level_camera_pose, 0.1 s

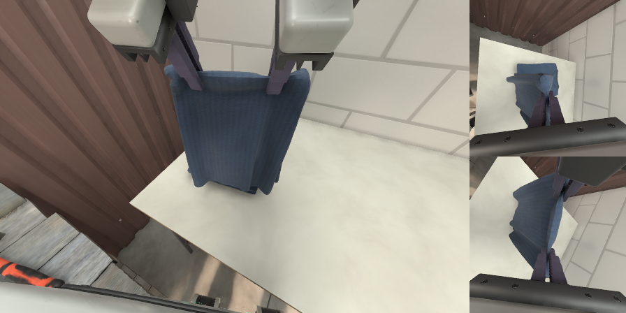R 71 109 289, 5 81 59, 5 -59 81, 8. L -72 110 311, 11 81 57, 18 -58 79, 9. Base. Head 8 46. Camera 503, 0 72 70, 100 0 0
R518527322505581559505441581008 L482528328511581557518442579009 B500500500 E500500

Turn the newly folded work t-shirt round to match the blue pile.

R518527322505581558505442581004 L482528327511582556518443580004
